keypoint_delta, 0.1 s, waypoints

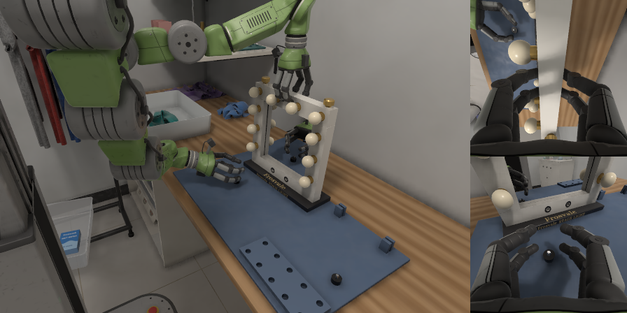R 18 546 864, 93 33 18, 19 0 -98, 36, tips 18 -26 147, 18 26 147, -18 26 147, -18 -26 146. L 179 286 868, 5 100 2, 83 -5 56, 26, tips 19 23 144, 18 -19 144, -18 -19 144, -18 23 145. Base. Camera 1391, 1 50 87, 100 -2 0

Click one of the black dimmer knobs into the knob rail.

R503522500497501505499500497t500500500i500500500m500500500r500500500 L501515502486502492510499508t500461478i500549464m500549466r500447463 B500500500
